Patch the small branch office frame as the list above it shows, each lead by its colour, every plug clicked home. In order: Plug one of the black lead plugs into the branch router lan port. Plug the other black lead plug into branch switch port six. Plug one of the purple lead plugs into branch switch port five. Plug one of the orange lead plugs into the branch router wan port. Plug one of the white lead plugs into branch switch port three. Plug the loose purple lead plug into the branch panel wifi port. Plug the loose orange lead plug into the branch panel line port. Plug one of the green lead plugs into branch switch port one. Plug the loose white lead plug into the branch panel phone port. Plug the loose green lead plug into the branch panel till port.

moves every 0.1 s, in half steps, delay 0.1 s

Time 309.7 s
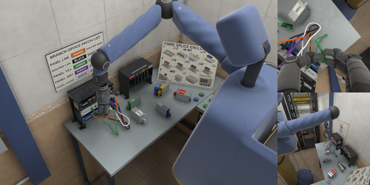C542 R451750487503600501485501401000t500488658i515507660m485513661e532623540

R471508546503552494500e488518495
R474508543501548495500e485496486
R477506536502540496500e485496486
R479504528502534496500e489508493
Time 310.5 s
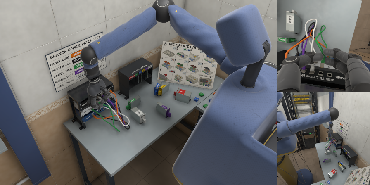C542 R441753503509600499433505426000t500488658i515507660m485513661e528627538

R500496496500500500500i500495497
Rm500492496
hold
hold
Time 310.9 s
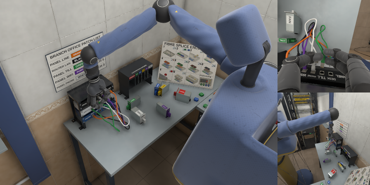C542 R441753503509600499432505427001t500487658i515507660m485513661e528627538

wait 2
R497498499500502500500
R494498501498502501500
R490498503497502502500
R491498505498502504500
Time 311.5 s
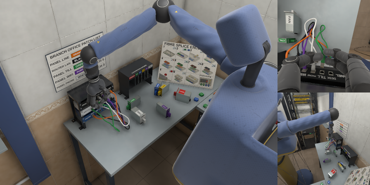C542 R441753503509600498431505428001t500487658i515507660m485513661e529627539

R491498505
R493498504
R492498502
R492498502
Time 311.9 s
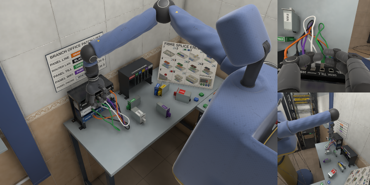C542 R439753505507600497430503428001t500487658i515507660m485513661e529628539

R495498503
R497498502
R498498501
R497498499
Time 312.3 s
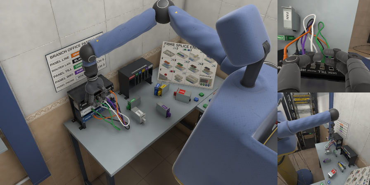C542 R438753506507600497430503428001t500487658i515507660m485513661e529628539

R497498499
R501498497t500509495i500493496m500490495
hold
hold
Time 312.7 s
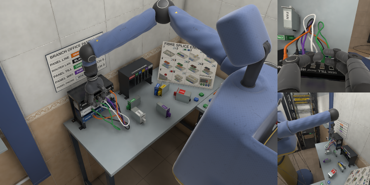C542 R437753506507600497430503428001t500487658i515507660m485513661e529628539

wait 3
Rt500507496i500495497m500492496
R500498496
hold
hold
R500498496
hold
R498498497
hold
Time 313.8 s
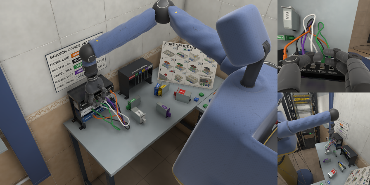C542 R437753506507600497430503428001t500487658i515507660m485513661e529628539

R499498498
hold
R501498497i500494497
Rt500508495i500494496m500491495
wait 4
Rt500507496m500492496
R500498496501498495500i500495497
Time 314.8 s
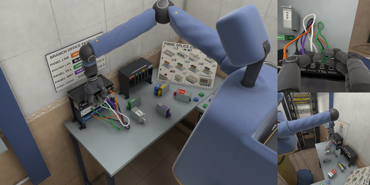C542 R437753506507600497430503428000t500487658i515507660m485513661e528629539

R498496497502498487500e461488460
R495496496503500485500e451480447
R495494496504500486500
R499494498t500508495i500494496m500491495e472488468
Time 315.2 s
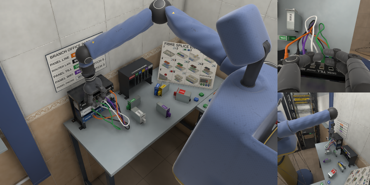C542 R437753506514599498431508428001t500487658i515507660m485513661e523626533

R500494500502500496500t500510495i500492496m500490495e485494481
R500494500503500501500t500511494i500491495m500489494
hold
R499498498504498502500t500511493
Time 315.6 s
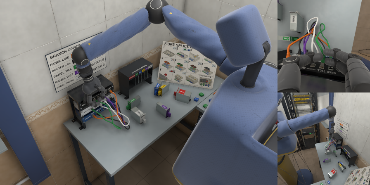C542 R437752506518598499432512428000t500487658i515507660m485513661e520624529

R497498499505496504500t500513492i500490494m500487493
R498498501505496504500t500514491i500489493m500486492
R500498496500500500500t500515491
R498496497
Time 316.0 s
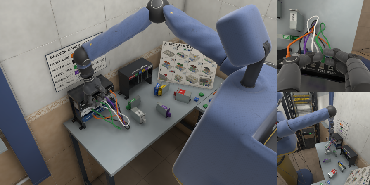C542 R437753506515599502433512427000t500487658i515507660m485513661e521623530

hold
Rm500486492
hold
hold
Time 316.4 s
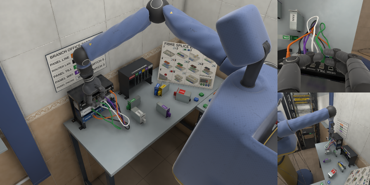C542 R437752506516599501432512427000t500488658i515507660m485513661e521623530

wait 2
R499496498503498501500
R499496498505498497500
R498496497505498497500
R498496497505500497500
